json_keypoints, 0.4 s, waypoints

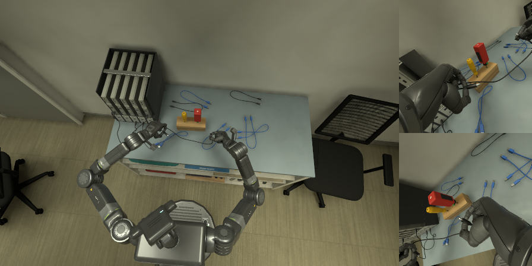R 581 -134 201, 16 92 -36, 73 -36 -59, 0, tips 18 35 107, 19 55 108, 7 45 62, -10 43 56, -22 42 51. L 581 130 202, 17 -32 -93, -89 37 -29, 0, tips 17 -37 105, 20 -51 108, 6 -45 63, -10 -42 56, -22 -42 51. Base. Camera 152 -102 1354, 35 2 -93, 8 -100 1
{"right": {"points": [561.7, -244.5, 244.4, 573.5, -130.5, 207.2, 588.2, -137.8, 195.3], "thumb": [17.5, 34.6, 106.7], "index": [18.7, 54.9, 108.1], "middle": [6.6, 44.9, 62.0], "ring": [-10.0, 43.2, 56.0], "little": [-22.0, 42.0, 51.2]}, "left": {"points": [560.1, 168.2, 314.1, 571.9, 133.8, 199.3, 589.6, 126.5, 205.1], "thumb": [17.0, -36.6, 105.4], "index": [20.0, -51.2, 107.6], "middle": [6.5, -44.6, 63.1], "ring": [-10.1, -42.2, 56.0], "little": [-21.9, -41.9, 50.6]}, "base": [0.0, 0.0, 0.000]}

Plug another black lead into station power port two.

{"right": {"points": [561.8, -246.4, 243.9, 573.6, -132.4, 206.9, 588.1, -139.4, 195.1], "thumb": [18.7, 40.7, 104.4], "index": [20.0, 48.6, 103.9], "middle": [6.6, 44.2, 62.6], "ring": [-10.1, 43.5, 55.9], "little": [-21.3, 41.1, 51.8]}, "left": {"points": [560.2, 165.3, 314.7, 571.7, 132.0, 199.6, 589.7, 124.5, 205.3], "thumb": [19.4, -47.0, 100.4], "index": [21.2, -40.4, 100.3], "middle": [6.5, -44.6, 63.0], "ring": [-10.6, -41.7, 56.7], "little": [-21.5, -41.9, 50.5]}, "base": [-4.1, 25.9, -0.026]}
